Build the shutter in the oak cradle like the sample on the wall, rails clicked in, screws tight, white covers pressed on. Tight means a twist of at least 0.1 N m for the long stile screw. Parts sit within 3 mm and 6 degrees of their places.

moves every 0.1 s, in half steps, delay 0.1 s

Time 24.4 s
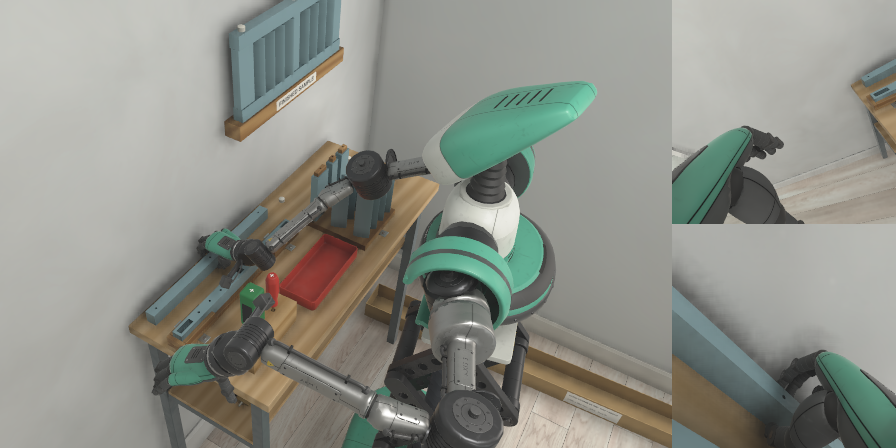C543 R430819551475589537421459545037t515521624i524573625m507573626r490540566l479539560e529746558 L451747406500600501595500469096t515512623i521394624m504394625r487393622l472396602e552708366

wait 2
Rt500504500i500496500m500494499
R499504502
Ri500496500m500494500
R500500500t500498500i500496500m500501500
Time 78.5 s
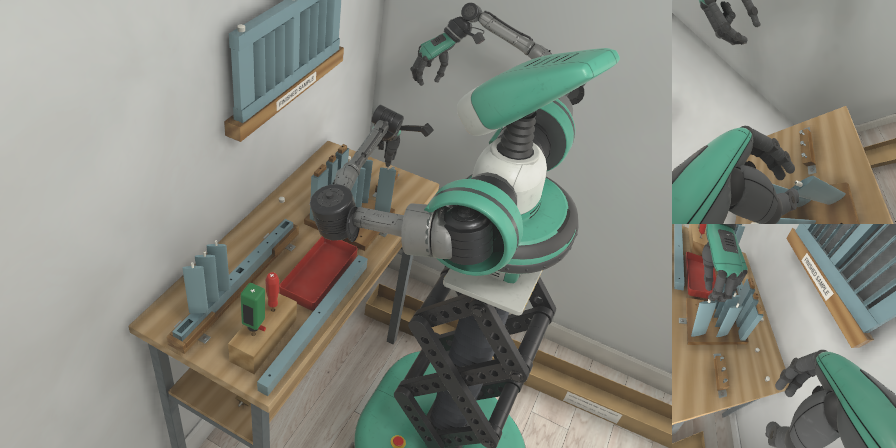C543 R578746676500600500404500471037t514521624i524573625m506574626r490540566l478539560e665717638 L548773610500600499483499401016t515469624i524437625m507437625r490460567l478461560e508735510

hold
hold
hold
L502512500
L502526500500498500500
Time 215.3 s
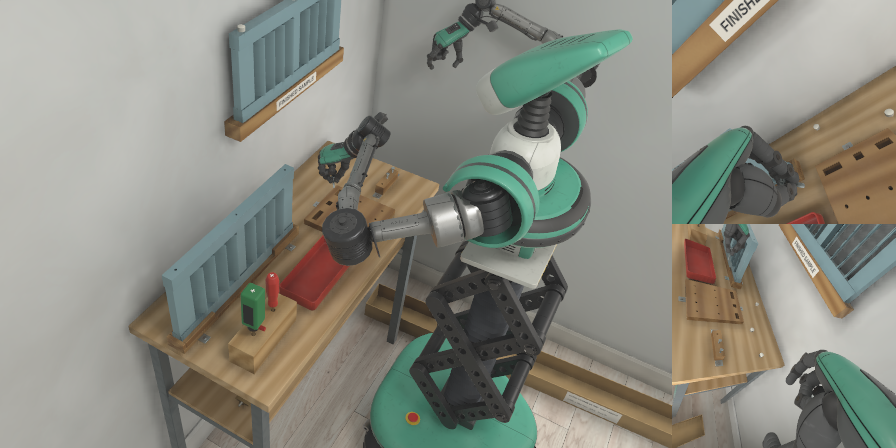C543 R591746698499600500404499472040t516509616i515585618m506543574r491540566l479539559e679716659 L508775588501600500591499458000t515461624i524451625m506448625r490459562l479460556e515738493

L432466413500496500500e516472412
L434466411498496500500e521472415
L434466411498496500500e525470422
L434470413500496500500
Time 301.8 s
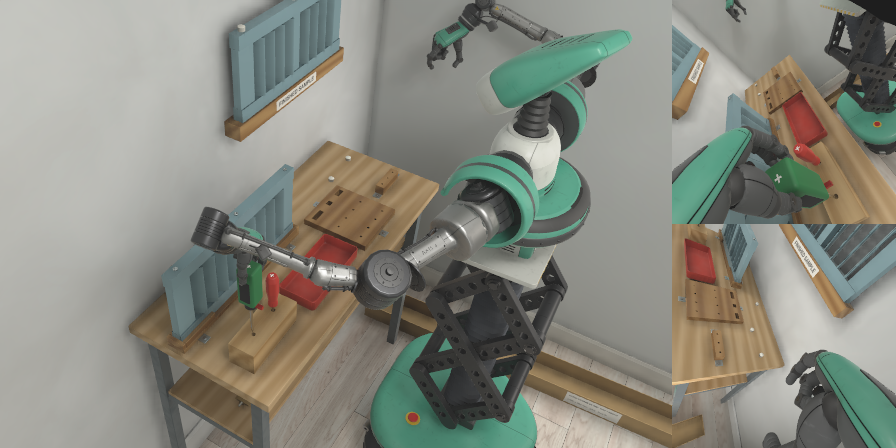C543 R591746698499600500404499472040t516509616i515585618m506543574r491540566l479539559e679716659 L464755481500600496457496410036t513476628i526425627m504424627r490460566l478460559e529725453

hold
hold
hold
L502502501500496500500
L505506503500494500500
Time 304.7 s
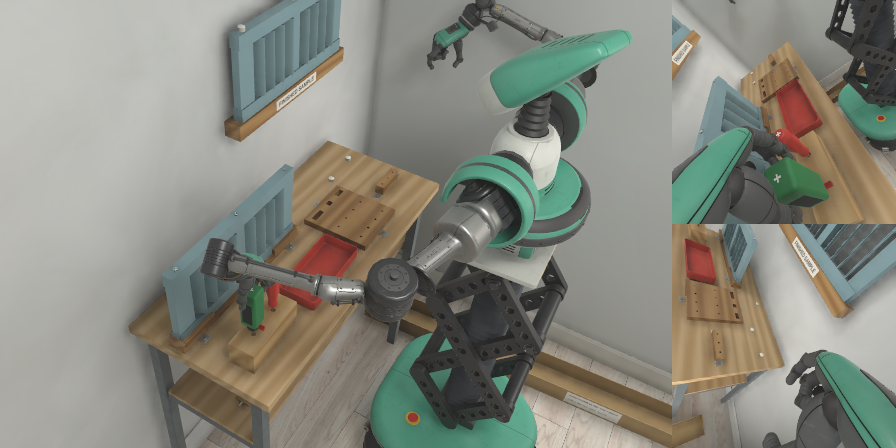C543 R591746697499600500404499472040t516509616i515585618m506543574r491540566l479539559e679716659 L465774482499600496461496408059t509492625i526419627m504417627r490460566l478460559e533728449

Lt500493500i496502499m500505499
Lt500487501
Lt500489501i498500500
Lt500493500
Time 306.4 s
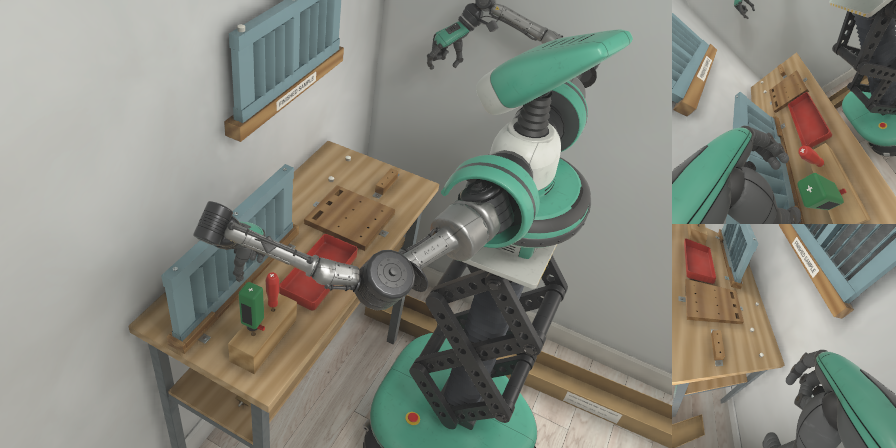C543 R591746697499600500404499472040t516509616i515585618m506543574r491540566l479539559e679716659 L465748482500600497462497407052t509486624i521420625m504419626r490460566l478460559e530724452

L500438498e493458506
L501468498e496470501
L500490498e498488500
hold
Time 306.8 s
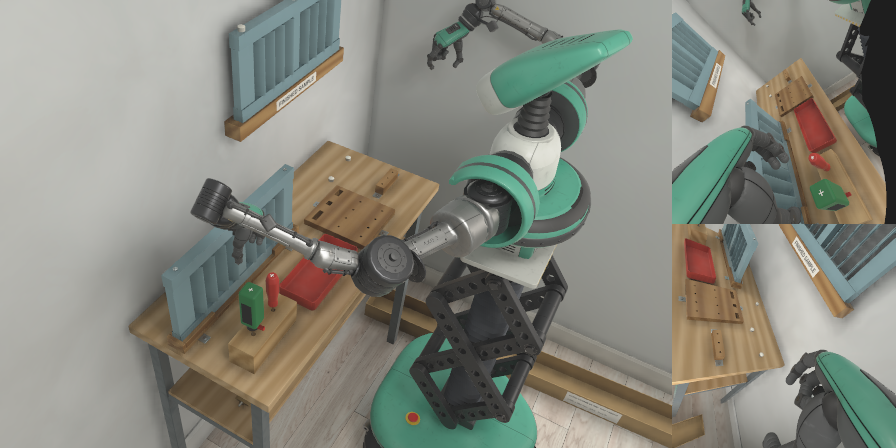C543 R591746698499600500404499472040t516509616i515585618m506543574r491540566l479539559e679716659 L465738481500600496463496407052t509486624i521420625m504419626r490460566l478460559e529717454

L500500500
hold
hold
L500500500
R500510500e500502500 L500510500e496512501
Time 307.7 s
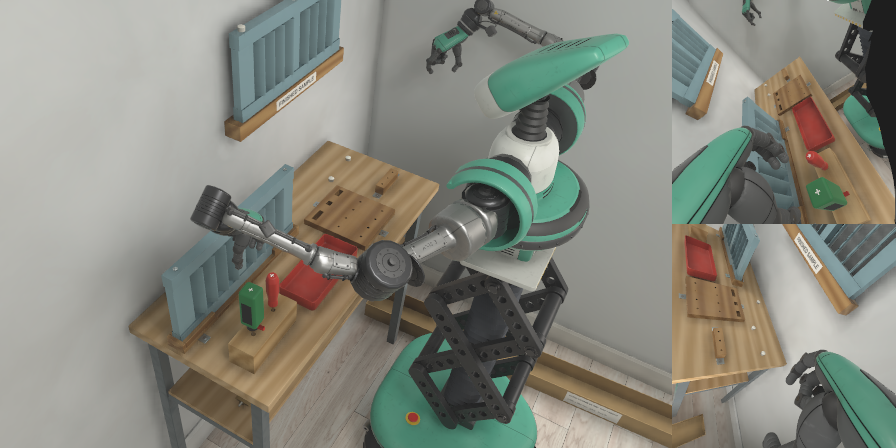C543 R590752698499600500404499472040t516509616i515585618m506543574r491540566l479539559e679718658 L465743481501600496463496407052t509486624i521420625m504419626r490460566l478460559e528721454

R500542500500500500500e500524498 L500542500e497544497
R500536500e500522498 L500536500e499542496
R502536500e499518496 L502536500e499542496
R500536500e499516494 L502536500e499544496
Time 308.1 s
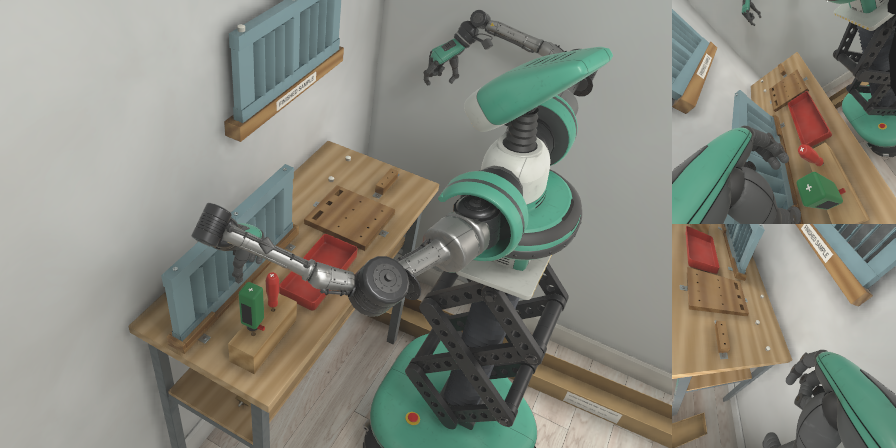C543 R590762698500600500404499472040t516509616i515585618m506543574r491540566l479539559e679723658 L464753482501600496463496407052t509486624i521420625m504419626r490460566l478460559e528731453

R500534500e498514492 L502536500e497546497
R500526500e498508490 L502528500e496546499
R501510498502500500500e498490490 Le498528500
Re500484492 L502500500500500502500
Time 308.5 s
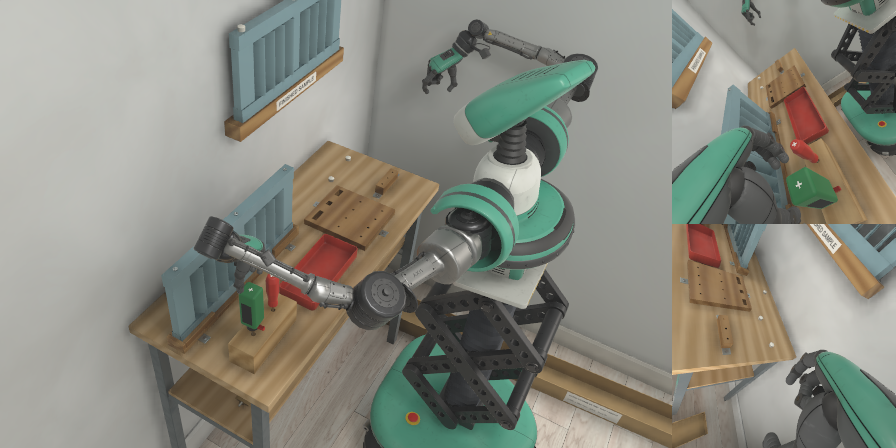C543 R590769698500600500404499472040t516509616i515585618m506543574r491540566l479539559e679725657 L465760482501600496463496407052t509486624i521420625m504419626r490460566l478460559e528740452

R502496500500500502500 L501496498
hold
hold
L507500529500490498500t506498500i503501500m502502499
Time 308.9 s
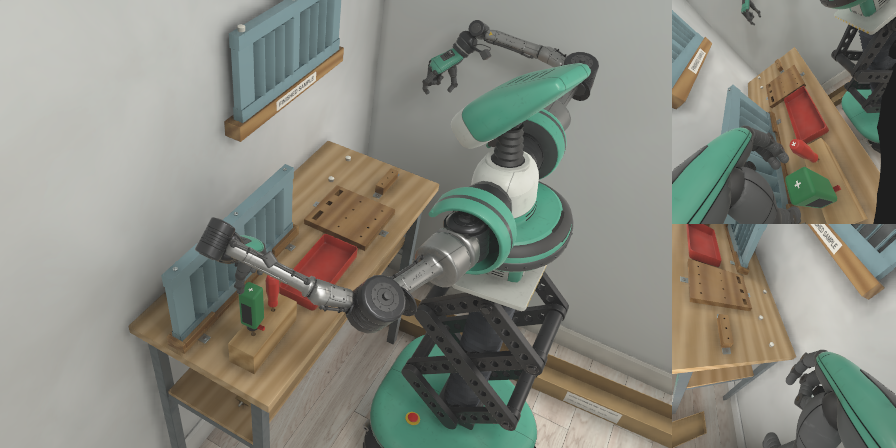C543 R591769697499600500404499472040t516509616i515585618m506543574r491540566l479539559e678723656 L465760481499600496463496407052t509486624i521420625m504419626r490460566l478460559e528741452

L517498556500480500500t506493500i503506500m502508499
L531494581500472500500t504489500i502511500m502512499
L539492596500464500500t502496500i500501500m501501500
L541492605500462500500t502481496i499508499m500507498r500500498l501500498
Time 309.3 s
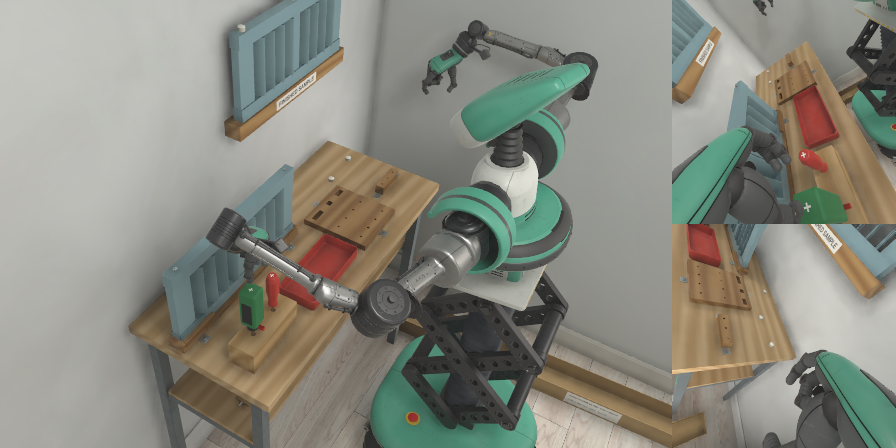C543 R590769697499600500404499472040t516509616i515585618m506543574r491540566l479539559e678723656 L468760491500600496474496403038t514480624i524426625m506427625r490460566l478460559e531741449

L541492605502460501500t500499500i500504500m500503500r501500500l501501500
R500500500 L539494606502460501500t500501501r500500501
L541494603502460500500t500497500i500502500m500502500r500500501
L541494605502462500500t502477493i499510498m500510497r500500497l500499498
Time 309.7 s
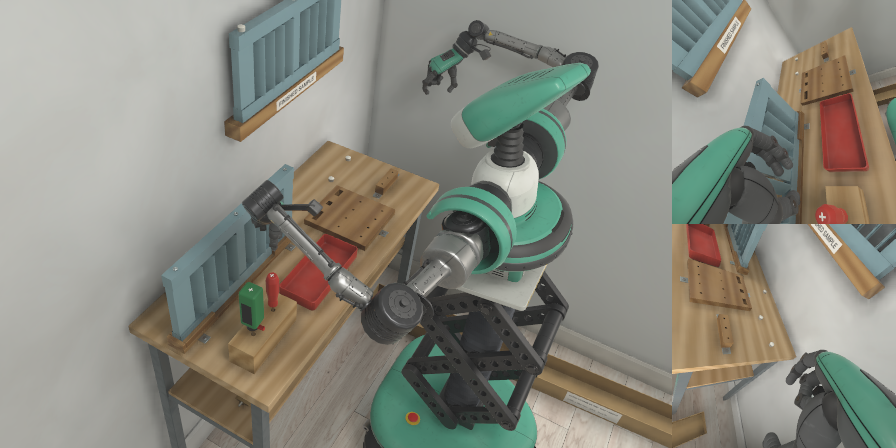C543 R591769698499600500404499472040t516509616i515585618m506543574r491540566l479539559e678723656 L477758513501600495502495400027t515473624i523431625m506431625r491460566l479461559e535740445

L539494606502462501500t500498500i500501500m500501500r500500499l500499500
L538496608502462501500t499510503i501497501m500496502r500500501l500500501
L538498608502460501500m500494502e459506536
L535500607502460501500
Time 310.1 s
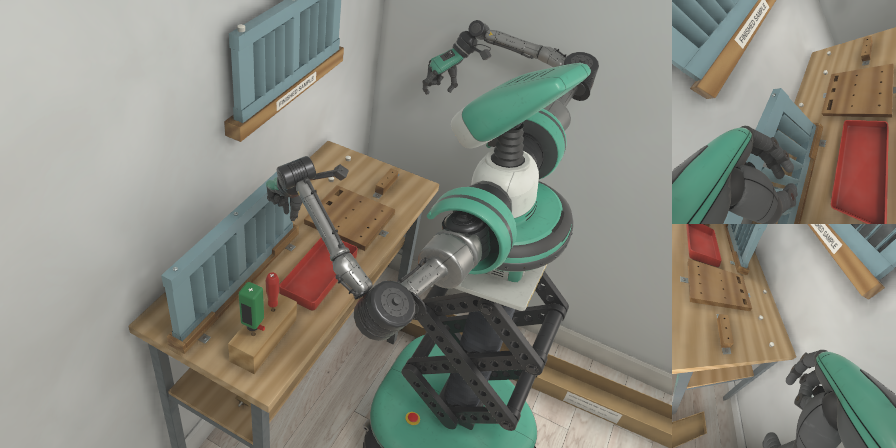C543 R591769697499600500404499472040t516509616i515585618m506543574r491540566l479539559e679723655 L485757535501600496529495404019t516467623i523434625m506434624r490460565l479461559e531741449

L533500607502462501500
L531506608502462500500
L528508609502460500500
L521514608502460500500
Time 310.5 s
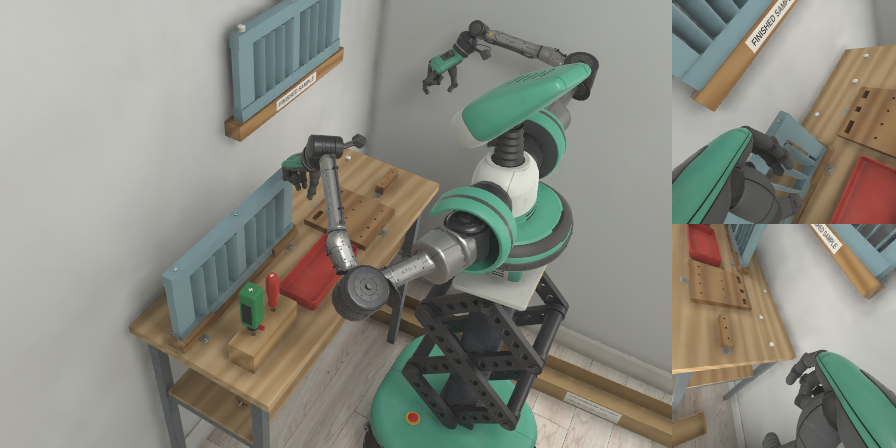C543 R591769697499600500404499472040t516509616i515585618m506543574r491540566l479539559e679723655 L492758557502600496554496416028t515474625i524432625m506431625r490460566l479461560e519743462

L517518607502460501500e453498606
L510524603502462501500
L504530598502462501500
L497540591500460500500
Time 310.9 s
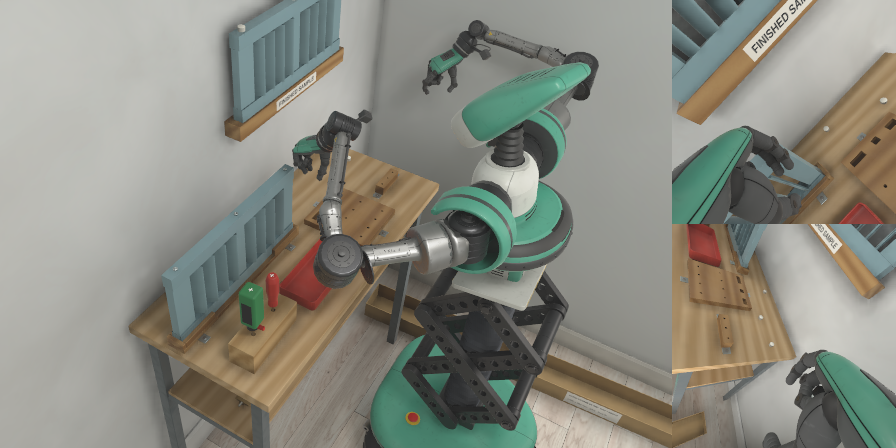C543 R591769698499600500404499472040t516509616i515585618m506543574r491540566l479539559e679723655 L496761579502600498576497435028t515474625i524432625m506431625r490460566l479461560e509743484

L490546587500460500500
L480554581500462502500
L475560576502462501500
L469568569502460501500
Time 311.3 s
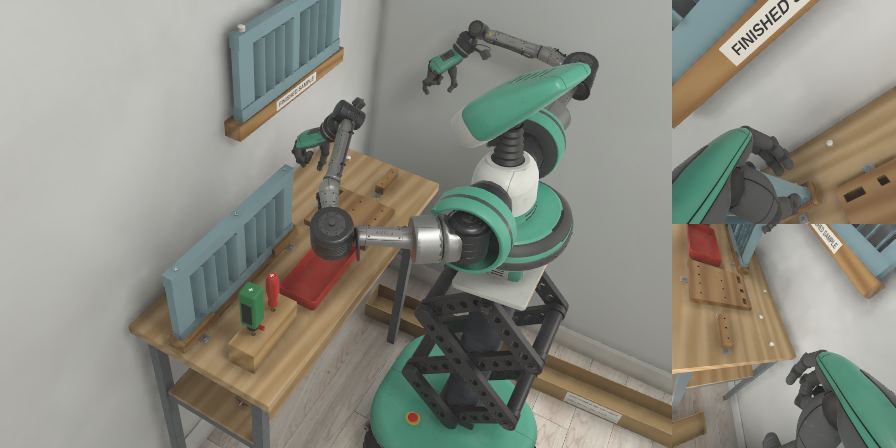C543 R591769698499600500404499472040t516509616i515585618m506543574r491540566l479539559e679723656 L494771598502600498591498458028t515474625i524432625m506431625r490460566l479461560e507745506

L463576562500460500500e514518577
L457584555500462500500e517520572
L454588550500462502500e523526571
L451594544502462501500e529532571
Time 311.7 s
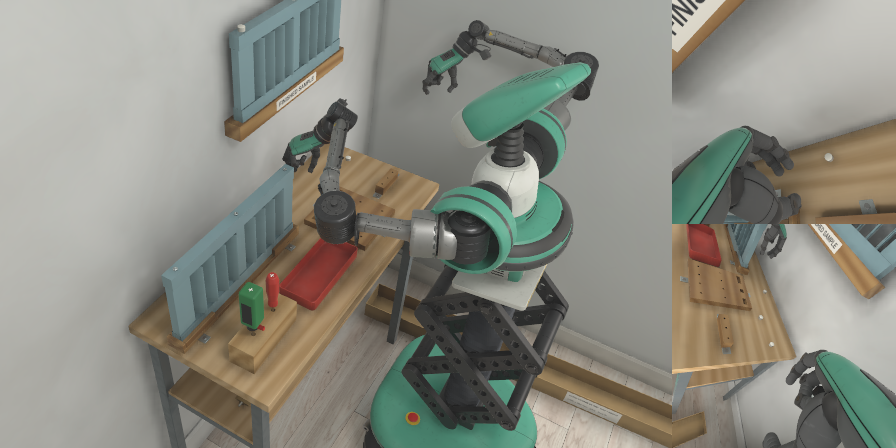C543 R591769698499600500404499472040t516509616i515585618m506543574r491540566l479539559e679723655 L487786611502600498599498485028t515474625i524432625m506431625r490460566l479461560e510749523

L449594539502462501500e536530574
L451596534500464500500t500500499e543528578
L453592529500466500500
L465574518500472500500
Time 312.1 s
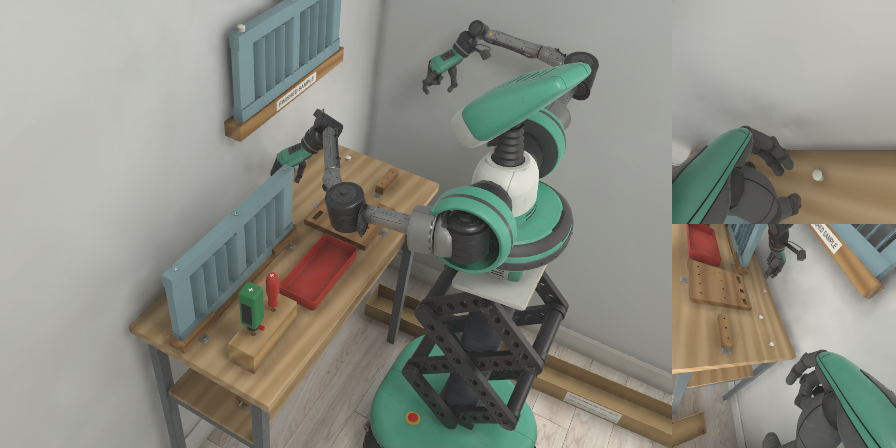C543 R591769697499600500404499472040t516509616i515585618m506543574r491540566l479539559e679723656 L477805620501600499599499511028t515474625i524432625m506431625r490460566l479461560e517755539

L478548509500482502500
L488528501
L496516499502496500500
L498508499502498500500
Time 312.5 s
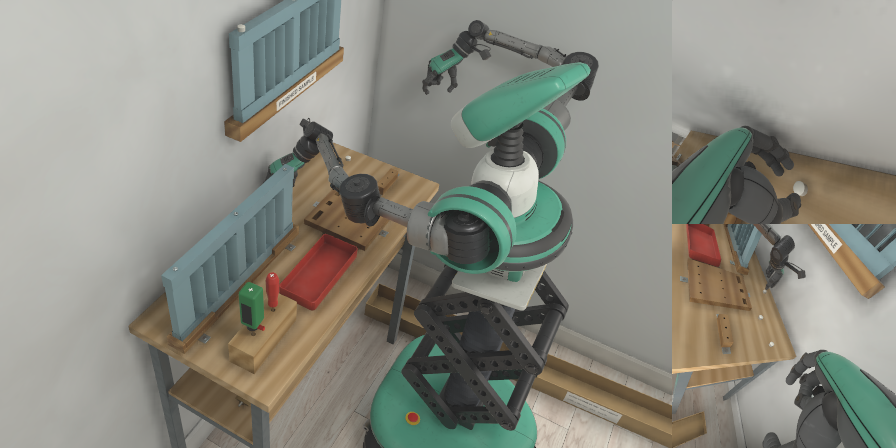C543 R591769698499600500404499472040t516509616i515585618m506543574r491540566l479539559e679723655 L472816624500600499597500525028t515474624i524432625m506431625r490460566l479461560e525758550

hold
hold
hold
L501512498
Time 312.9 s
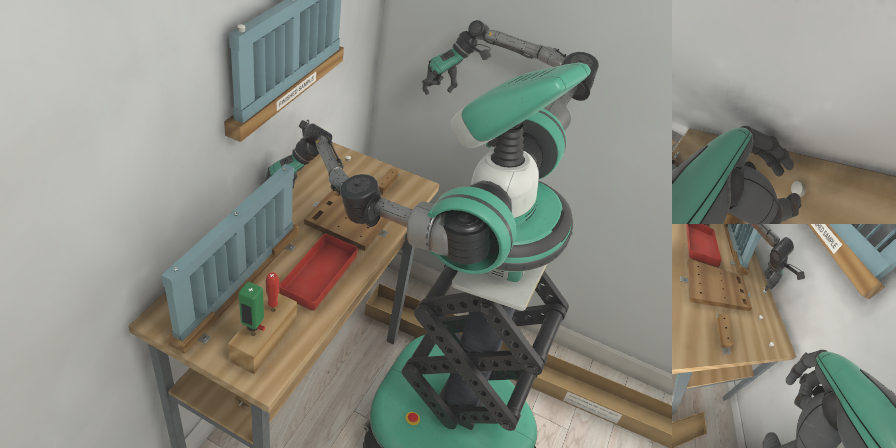C543 R591769698499600500404499472040t516509616i515585618m506543574r491540566l479539559e679723655 L472817624501600499597500526028t515474624i524432625m506431625r490460566l479461560e526758550

L503526495498502500500
L503530495
L501524498
L502516500
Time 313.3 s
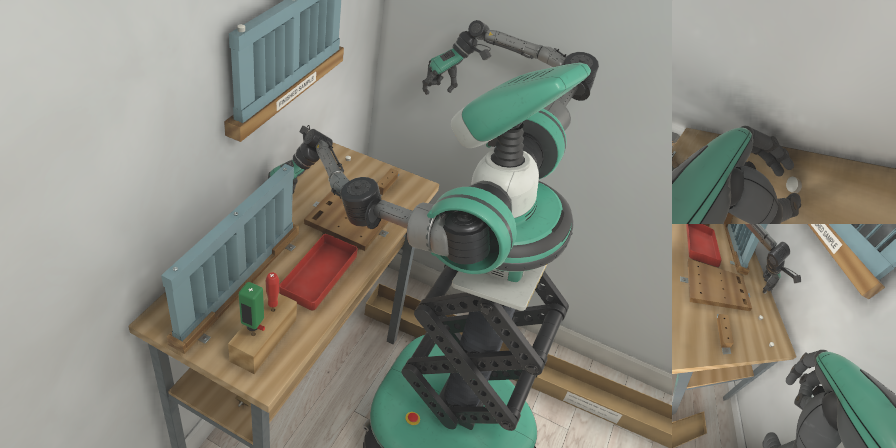C543 R591769698499600500404499472040t516509616i515585618m506543574r491540566l479539559e679723656 L472822623500600498597500525028t515474624i524432625m506431625r490460566l479461560e526760550

L502510500
L500506500
hold
hold
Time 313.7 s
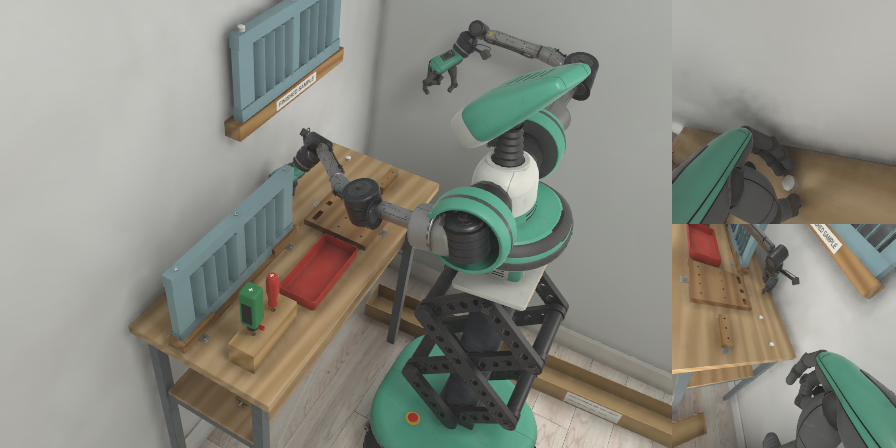C543 R591769697499600500404499472040t516509616i515585618m506543574r491540566l479539559e679723656 L472823623500600499597500525028t515475624i524432625m506431625r490460566l479461560e527761550

hold
L500502500t500496500i500504500m500505500
hold
Li500505500m500505500
Lt500497500i500505500m500505500
Lt500497500i500505500m500505500
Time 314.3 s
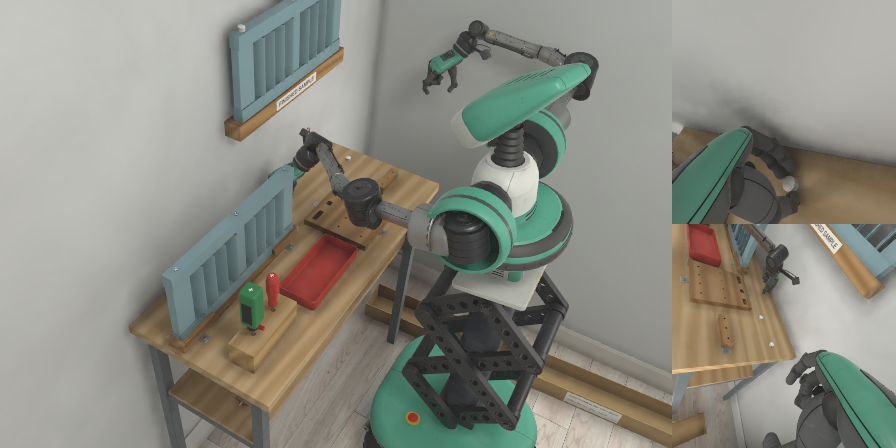C543 R591769697499600500404499472040t516509616i515585618m506543574r491540566l479539559e679723656 L472823623500600499597500525020t515471624i524435625m506436625r490460566l479461560e527761550

Lt500497500i500506500m500505500
Lt500497500i500506499m500505500
Lt500501500i500507499m500500499
L504500499m500499500
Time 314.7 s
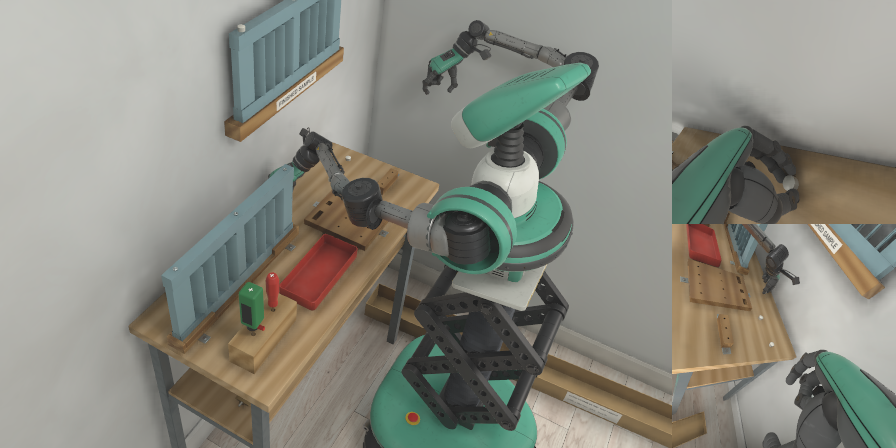C543 R591769697499600500404499472040t516509616i515585618m506543574r491540566l479539559e679723656 L472823623500600499597500525013t515469624i524441626m506441626r490460566l479461560e527761550

L507486496t500496499i499502499m500503499r500500499l500500499
L512470491t501491498m500505499r500500497l500500497
L529456475t501493499i499500500m500503499
L552450457r500500497l501500497e450492427
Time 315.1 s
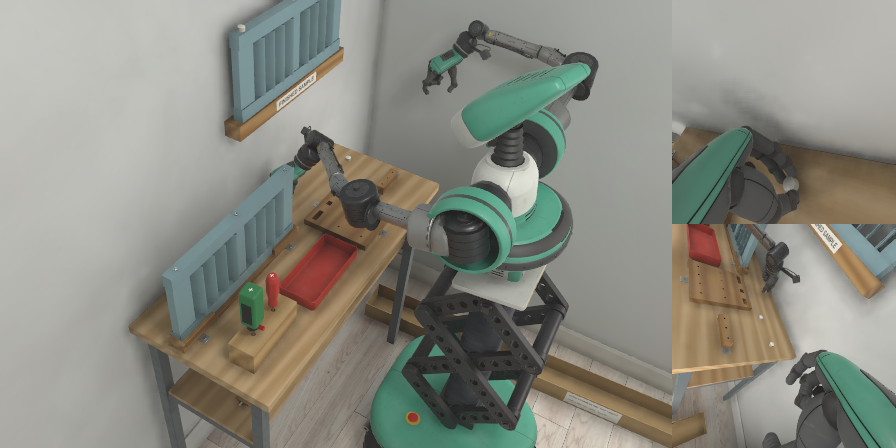C543 R591769698499600500404499472040t516509616i515585618m506543574r491540566l479539559e679723656 L474821622500600498597500525012t515469624i524442625m506442625r490460565l479461558e525761548

L566446439i499503499r500500497l501499498
L570444430t500494499m500503499
L569444424500502498500t500493498m500504498r500499498l500499498
L562442422500504498500r500499498e470486423
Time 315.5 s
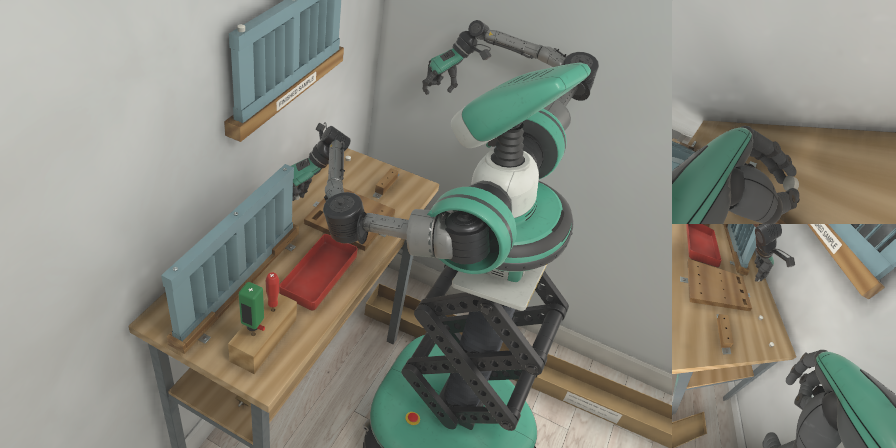C543 R591769697499600500404499472040t516509616i515585618m506543574r491540566l479539559e679723656 L486810611500600499597501525012t515469625i524442626m507442625r491460561l479460555e515760532

L550442416500506498500r499499498l500499498e469460419
L538440409498506499500i500504499r499499498e472436414
L518442403498508499500e478420405
L499442402498510499500e486416398
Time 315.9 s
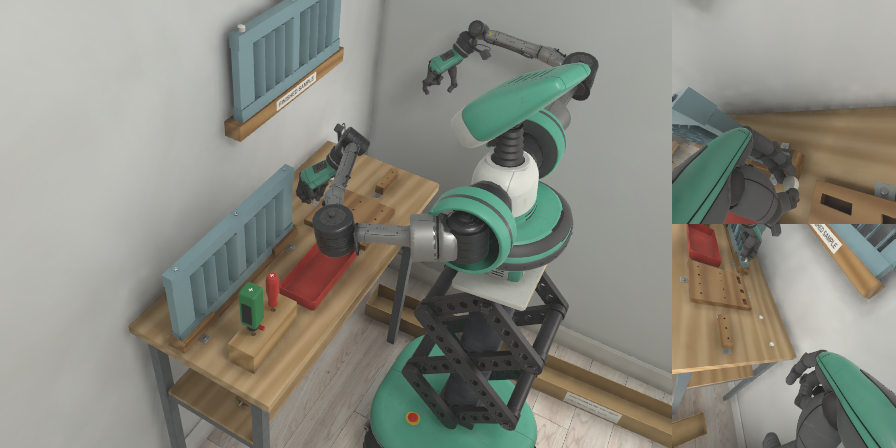C543 R591769698499600500404499472040t516509616i515585618m506543574r491540566l479539559e679723656 L496798594500600500598500521011t515468624i524442625m507442625r490459559l479459553e508753515

L481446400500510498500e499438391
L467446403500510498500e510464387
L457446405500510498500e520476393
L451450407498508499500e526484399
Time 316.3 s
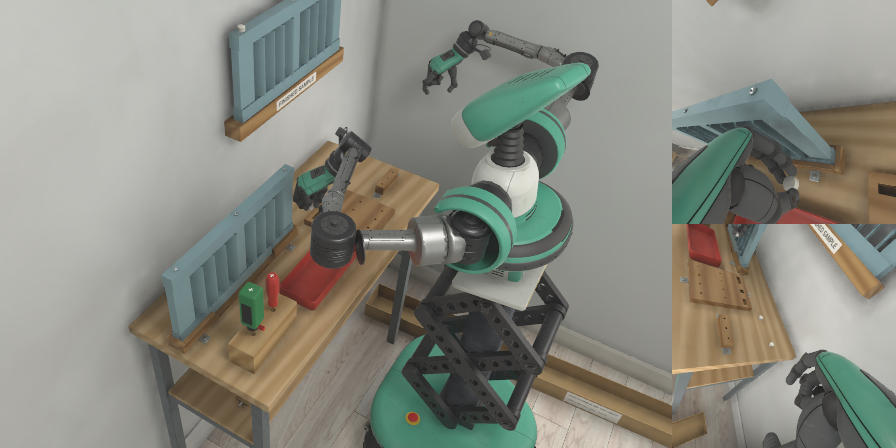C543 R591769698499600500404499472040t516509616i515585618m506543574r491540566l479539559e679723656 L493787574500600500599500514011t515468624i524442626m507442625r490459558l479459553e508740492

L446452408498508499500e532488408
L444452410500508500500e538488415
L440452411500506500500
L438456412500504500500
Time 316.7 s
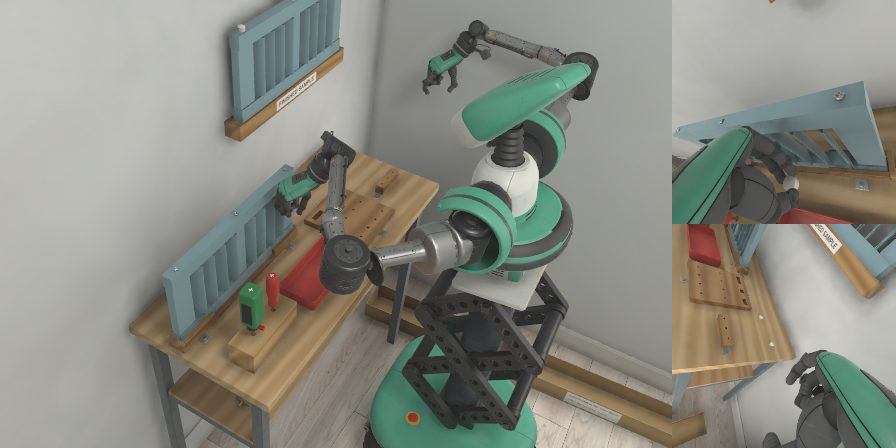C543 R591769698499600500404499472040t516509616i515585618m506543574r491540566l479539559e679723656 L482777555501600499600499508011t515468624i524442626m507442625r490459558l479459553e514737472

L435458415498504500500
L433460415498504500500
L429464416500504500500
L427468416500504500500
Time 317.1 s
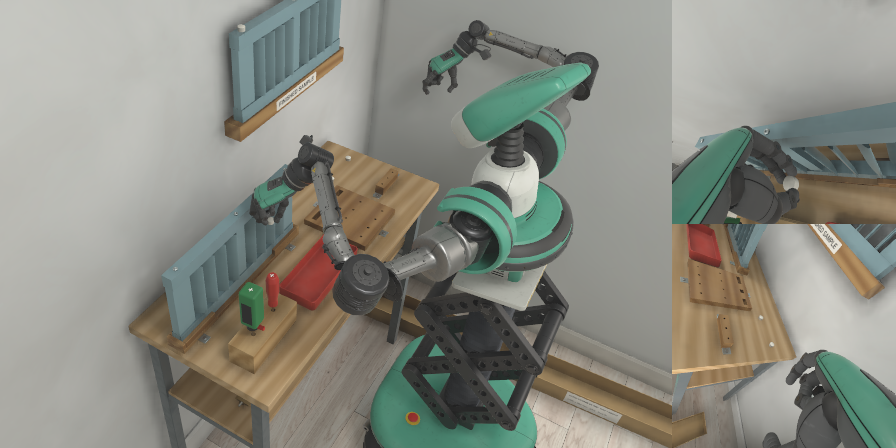C543 R591769697499600500404499472040t516509616i515585618m506543574r491540566l479539559e679723656 L469768537501600499600499505011t515468624i524442626m507442625r490459558l479459553e522737460

L424470419
L422474420500502502500
L422476420500502502500
L420478420
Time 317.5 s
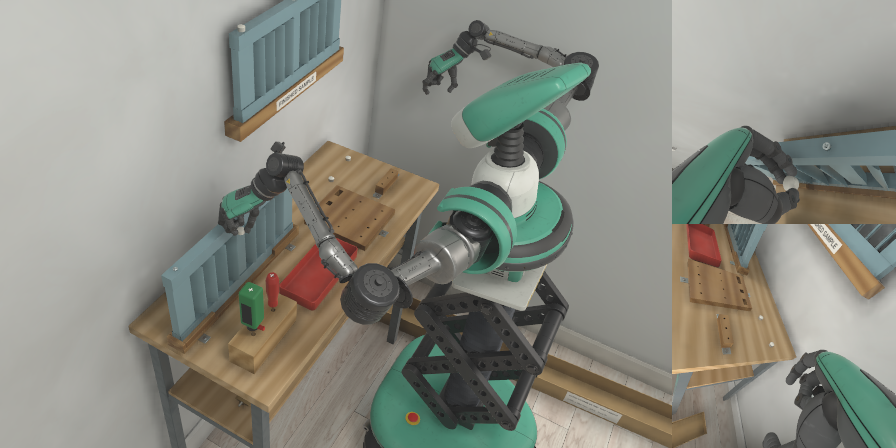C543 R591769697499600500404499472040t516509616i515585618m506543574r491540566l479539559e679723656 L453761520502600499600498503011t515468624i524442626m507442625r490459558l479459553e525738455

L418480423500502500500
L419482425
L419486427499502502500
L424490431499502502500e483488523
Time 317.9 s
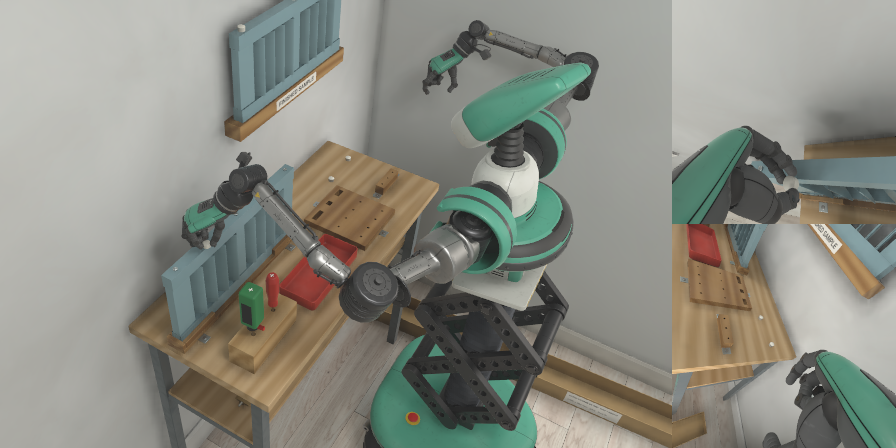C543 R591769697499600500404499472040t516509616i515585618m506543574r491540566l479539559e679723656 L436757503502600499600498501011t515468624i524442626m507442625r490459558l479459553e524737456

L443496450
L466498471
L485504489
L495508497
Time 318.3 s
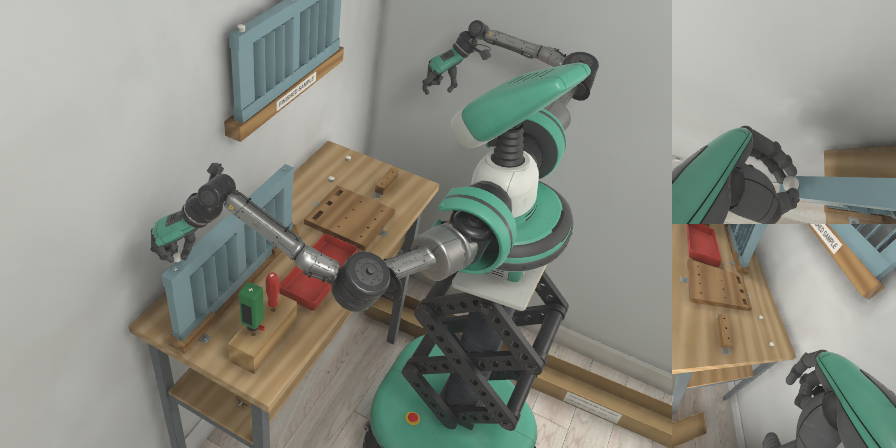C543 R591769697499600500404499472040t516509616i515585618m506543574r491540566l479539559e679723656 L423756492502600499600498500011t515468624i524442626m507442625r490459558l479459553e521735461

L498506500
L500504500
hold
hold
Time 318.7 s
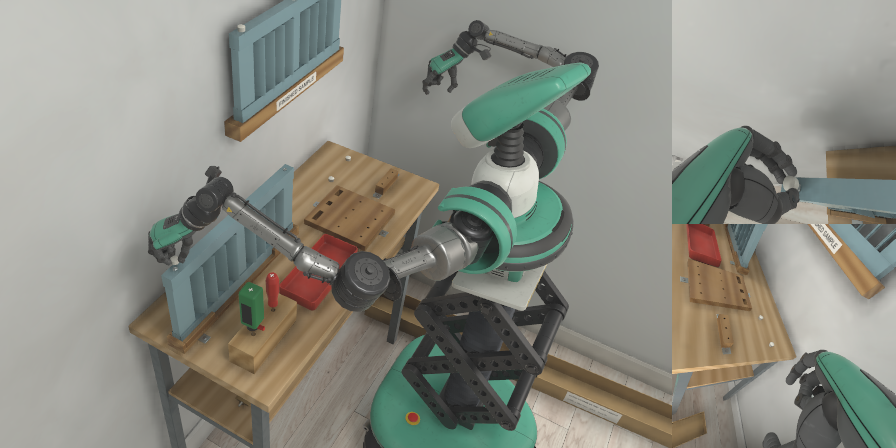C543 R591769697499600500404499472040t516509616i515585618m506543574r491540566l479539559e679723656 L423757492501600499600499500011t515468624i524442626m507442625r490459558l479459553e521736461

hold
L500506498500500502500
L499512496
L499514496499502502500
L500510498499502502500
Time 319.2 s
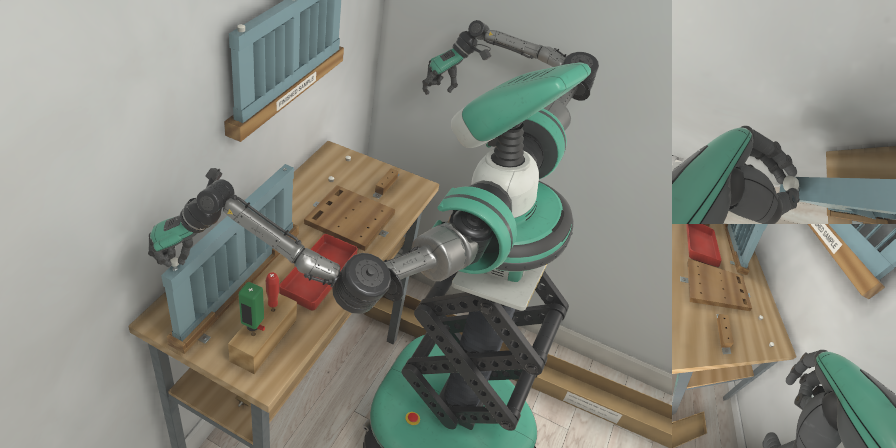C543 R591769698499600500404499472040t516509616i515585618m506543574r491540566l479539559e679723656 L422759491500600499600500500011t515468624i524442626m507442625r490459558l479459553e521736460

L500508500
L500506500
L502506500
L502506500
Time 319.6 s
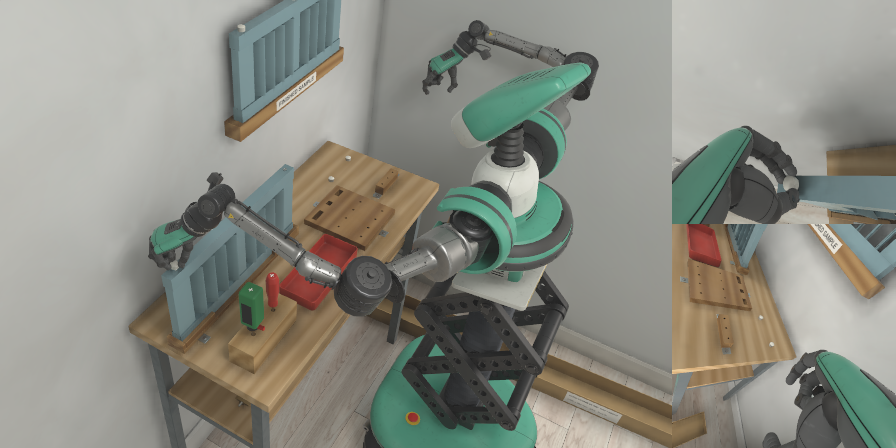C543 R591769697499600500404499472040t516509616i515585618m506543574r491540566l479539559e679723656 L422761491499600498600501499011t515468624i524442626m507442625r490459558l479459553e522737459

L500506500
hold
L500502498
L500502498
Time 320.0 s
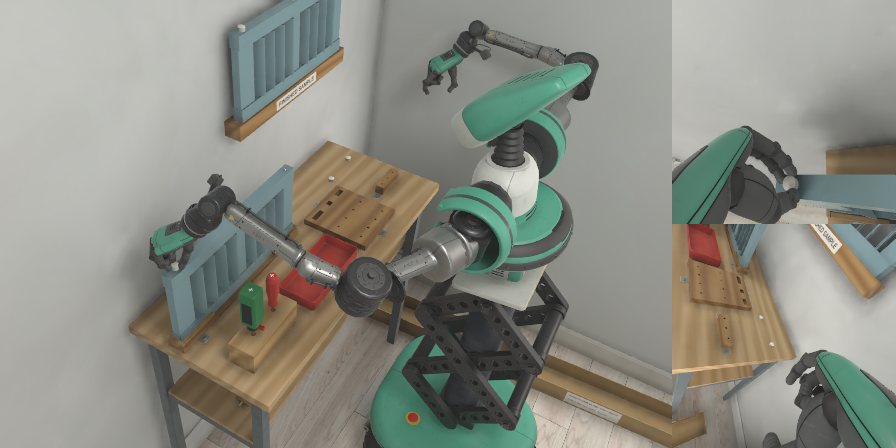C543 R591769698499600500404499472040t516509616i515585618m506543574r491540566l479539559e679723656 L422762491499600498600501499011t515468624i524442626m507443625r490459558l479459553e522737459

hold
hold
L500494500
L500484500i499502499r500499499l500500499
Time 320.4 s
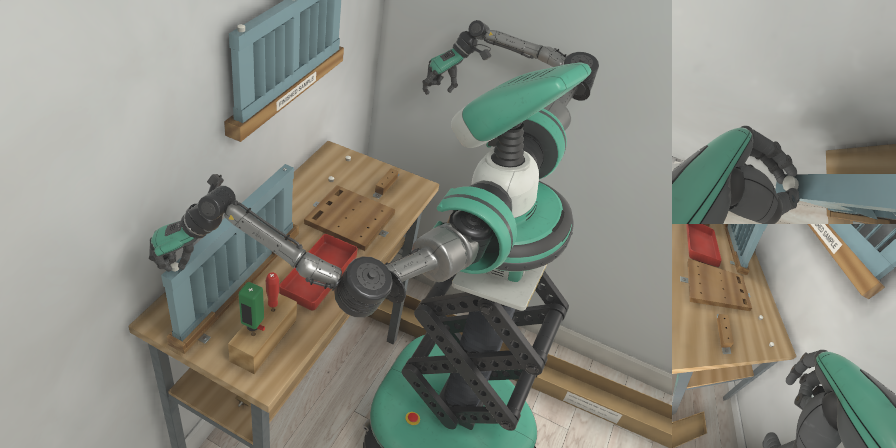C543 R591769698499600500404499472040t516509616i515585618m506543574r491540566l479539559e679723656 L422762491499600498600501500011t515468624i524443625m507442625r490459558l479459553e522737459

L500480500
L500484500
L500490502
L500492500
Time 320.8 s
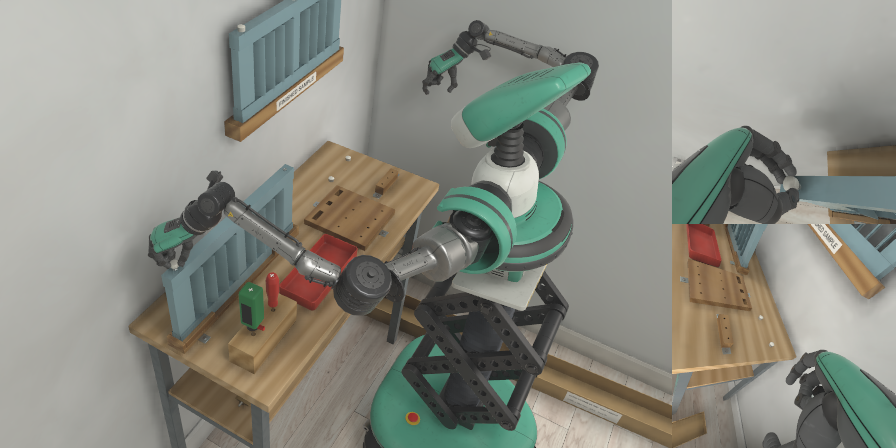C543 R591769698499600500404499472040t516509616i515585618m506543574r491540566l479539559e679723656 L422759491499600498600501499011t515468624i524442625m507442625r490458557l478459552e521737460

hold
hold
hold
L502504500
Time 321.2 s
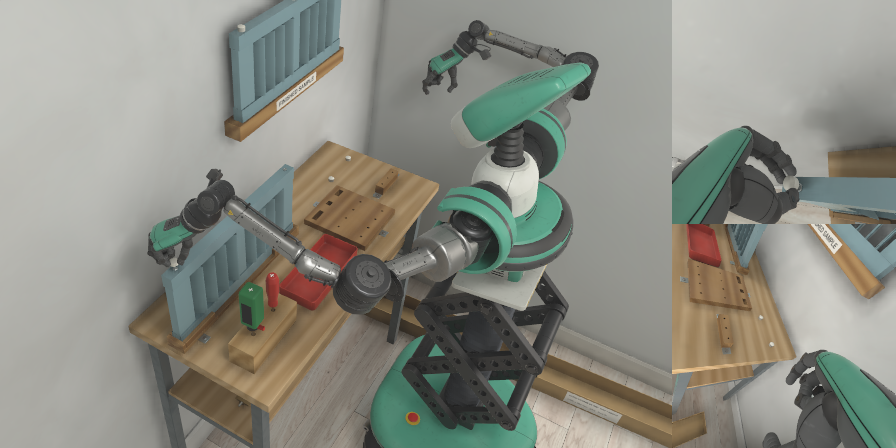C543 R591769697499600500404499472040t516509616i515585618m506543574r491540566l479539559e679723656 L422758491499600498600501499011t515468624i524442625m507442625r490458557l478459552e521736460

L502510500
L502512500500500502500
L500510500
L500508498
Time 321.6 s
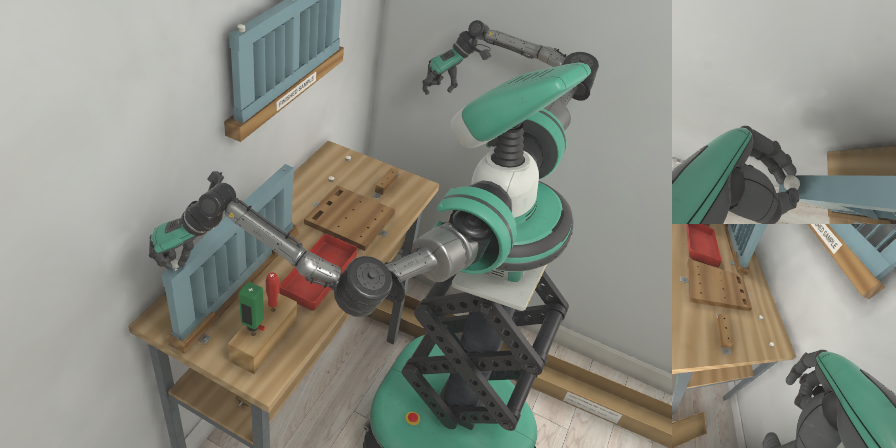C543 R591769698499600500404499472040t516509616i515585618m506543574r491540566l479539559e679723656 L422760491499600498600501499011t515468624i524441625m507443625r490458557l478459552e522737459

L502506500
L502506500t501493498m499502500
L500506500
hold
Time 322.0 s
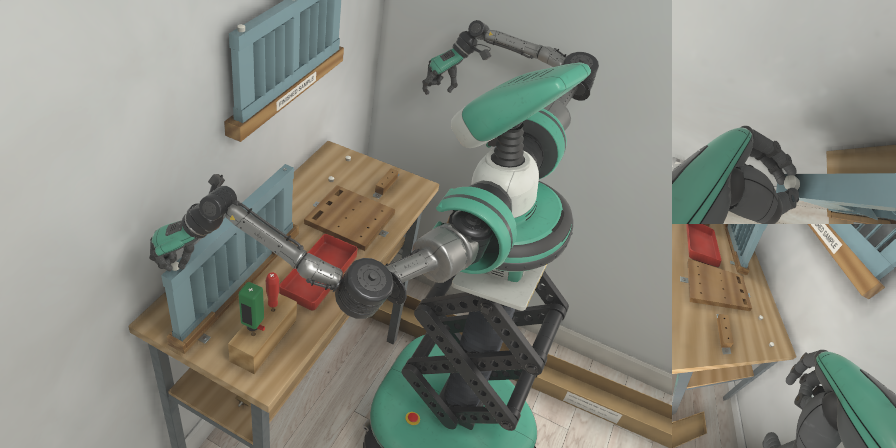C543 R591769698499600500404499472040t516509616i515585618m506543574r491540566l479539559e679723656 L423762491498600498600502499011t515468624i524441626m506443625r490458557l478459552e522737458

L500504500
hold
L500504500
hold
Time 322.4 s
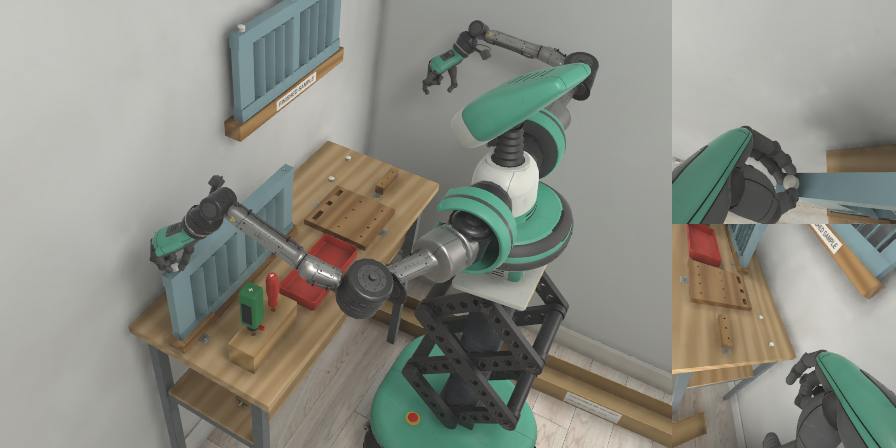C543 R591769697499600500404499472040t516509616i515585618m506543574r491540566l479539559e679723656 L423762491498600498600502499010t515467624i524441626m506443625r490458557l478459552e522738458

hold
hold
hold
Lt500497499i500502499m500501499
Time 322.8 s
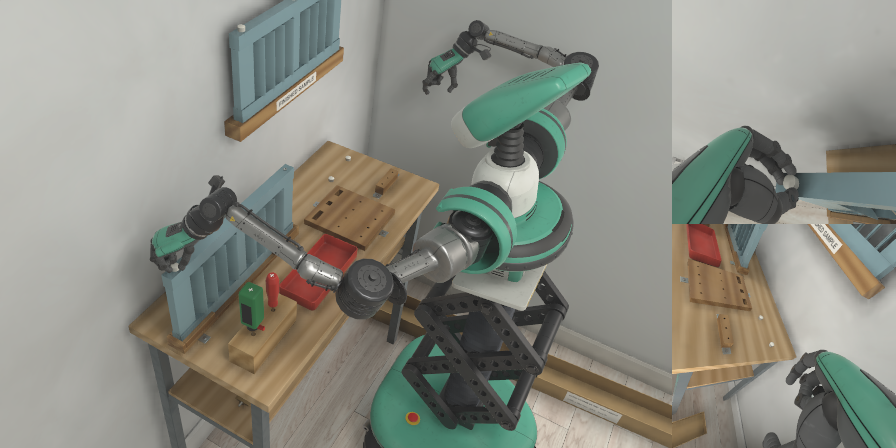C543 R591769697499600500404499472040t516509616i515585618m506543574r491540566l479539559e679723656 L423762491498600499600502499010t515467624i524441626m506443625r490458557l478459552e522738458

Lt500499500i500500501m500501500
L500498500t500501500i500499500m500499500
Lt500502500i500498500m500498500
Lt500502500i500497500m500497500
